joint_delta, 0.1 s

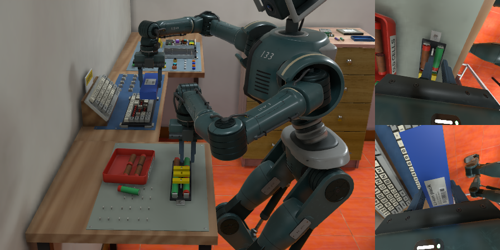R joints 100 70 -95 106 -85 94 -44, 427 -352 131, 0 0 -100, -98 18 0, 58. L joints 77 32 -87 118 78 -92 -14, 359 81 38, 1 1 -100, -98 18 0, 21. Torso joints 326. Base. Camera 581 1320 711, -16 -90 -41, -99 17 1

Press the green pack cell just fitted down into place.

R500500500500500500500490 L504505505518507493513500 B500500500
